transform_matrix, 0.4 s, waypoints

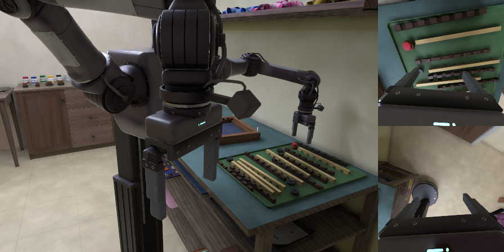R 433 -357 390, 0 0 -100, 0 -100 0, 110. L 332 668 118, 2 -6 -100, 76 -65 5, 110. Base. Camera 643 -622 608, -58 74 -34, 79 62 0
right matrix: 1.000 0.000 -0.001 0.433 0.000 -1.000 0.001 -0.357 -0.001 -0.001 -1.000 0.390; gripper: 0.110
left matrix: 0.648 0.761 0.016 0.332 0.761 -0.646 -0.062 0.668 -0.037 0.053 -0.998 0.118; gripper: 0.110
base: 0.000 0.000 0.000

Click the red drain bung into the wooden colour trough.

right matrix: 1.000 0.000 -0.003 0.433 0.000 -1.000 0.001 -0.358 -0.003 -0.001 -1.000 0.389
left matrix: 0.518 0.855 -0.001 0.277 0.855 -0.518 -0.002 0.722 -0.002 0.000 -1.000 0.119
